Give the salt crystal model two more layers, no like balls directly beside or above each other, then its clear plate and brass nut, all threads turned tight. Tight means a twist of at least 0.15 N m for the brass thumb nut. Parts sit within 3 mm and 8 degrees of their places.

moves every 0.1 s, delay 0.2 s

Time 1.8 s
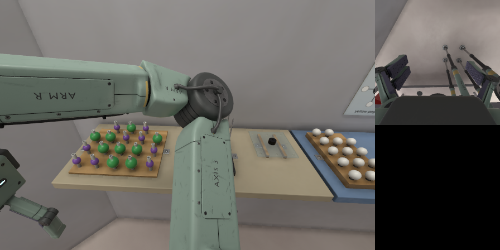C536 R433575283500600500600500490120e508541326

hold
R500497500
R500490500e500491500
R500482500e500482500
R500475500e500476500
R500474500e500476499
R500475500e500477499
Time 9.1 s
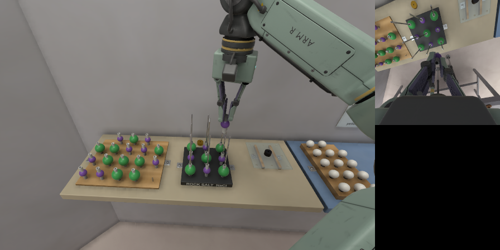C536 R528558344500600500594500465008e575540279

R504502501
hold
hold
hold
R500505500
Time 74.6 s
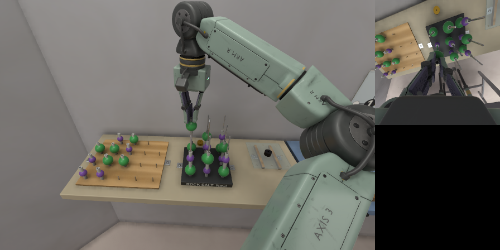C536 R504574359500600500594500465008e565549301

R500529500e506499492
R500520500e504498494
R500513500
R500507500
R500504500500500500522
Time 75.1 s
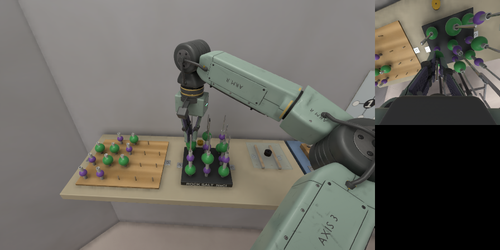C536 R504590359500600500594500465008e568550299

hold
hold
R500500500
hold
hold
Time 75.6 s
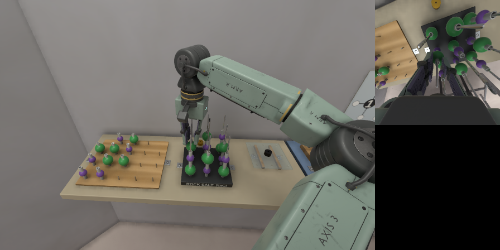C536 R504591359500600500594500465028e568551299

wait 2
R500493500500500500494
R500485500
R500473500
R499464500
R495454501
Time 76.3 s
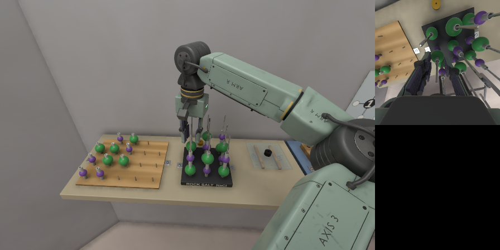C536 R504587359500600500594500465024e567548299

R490451502
R481460504
R471474506
R460493509
R452507511
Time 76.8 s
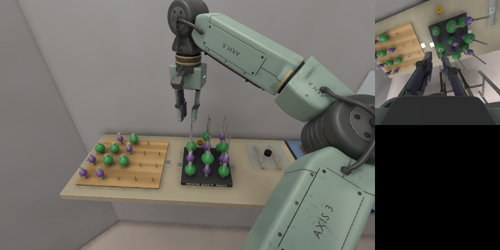C536 R499566361500600500594500465024e557538303

R450520512
R452528511
R453532511e473507521
R452534511
R452533511
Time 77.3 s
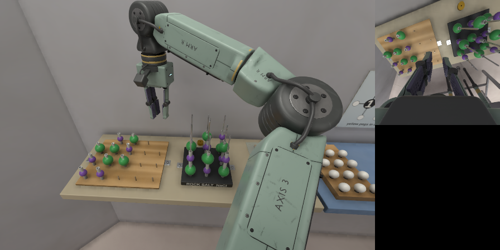C536 R475573366500600500594499465024e542540315

R452533510
R455533510
R459535509
R472535507
R484532504
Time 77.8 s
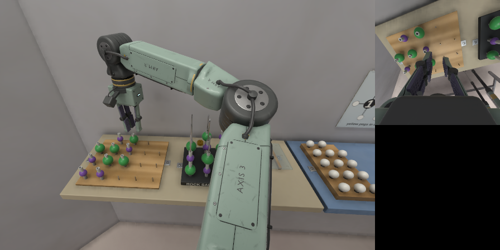C536 R451590371501600499594499465024e525546325

R494524502
R499516501
R501510500
R501505500
R500502500
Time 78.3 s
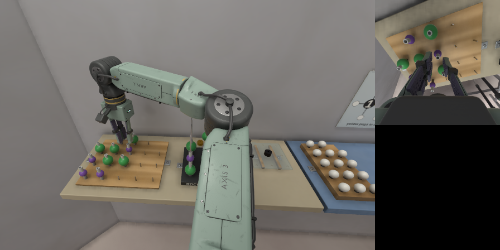C536 R445603373500600500594500465024e523552328

hold
hold
hold
R500504500
R500508501
R501510501
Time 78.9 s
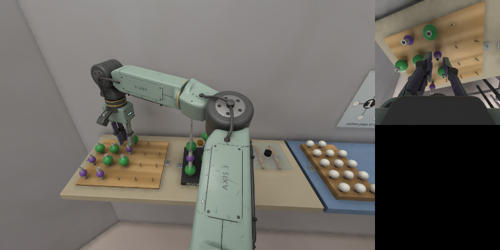C536 R445604373500600500594500465024e523552328

R500508501
R500506500
hold
hold
hold
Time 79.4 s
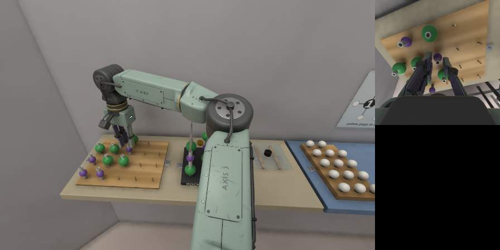C536 R445608373500600500594500465024e523554329

R500501500500500500484
hold
hold
hold
hold
hold
